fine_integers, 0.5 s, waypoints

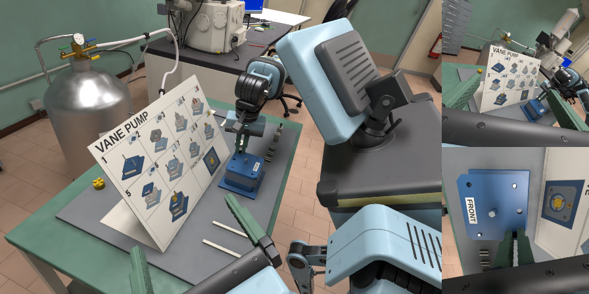R 447 -42 101, 0 0 -100, 97 23 0, 8. L 389 416 331, 71 -68 -16, -62 -72 32, 110. Base. Camera 312 562 588, 25 -74 -62, -92 -38 9
44714,-4196,10124,19428,24679,62,806,38873,41632,33069,19347,-4312,14462,11000,0,0,0

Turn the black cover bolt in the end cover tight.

44708,-4197,10017,29640,10504,-1,109,38846,41660,33105,19348,-4316,14457,11000,-8,-22,-1
